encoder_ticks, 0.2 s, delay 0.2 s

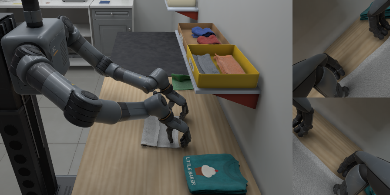R joints 62 57 -89 99 36 -50 81, 627 -160 24, -5 0 -100, 100 0 -5, 29, tips 17 24 123, 26 69 124, 6 69 124, -15 69 121. L joints 36 17 -43 82 15 -67 39, 645 27 24, -3 0 -100, -98 21 3, 29, tips 17 -24 124, 26 -70 124, 6 -70 125, -15 -70 121. Torso joints 681. Base. Camera 477 -1061 782, 1 86 -51, 100 -1 0
2756,2694,1034,3175,2452,1480,2972,29,17,24,123,26,69,124,6,69,124,-15,69,121,2455,2240,1557,2979,2224,1287,2492,29,17,-24,124,26,-70,124,6,-70,125,-15,-70,121,681,0,0,2048

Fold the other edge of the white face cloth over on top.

2751,2688,1033,3167,2447,1484,2974,29,17,24,123,25,69,124,6,70,124,-14,69,121,2454,2238,1555,2971,2221,1295,2493,29,17,-24,124,25,-69,124,6,-70,125,-15,-70,121,681,0,0,2048
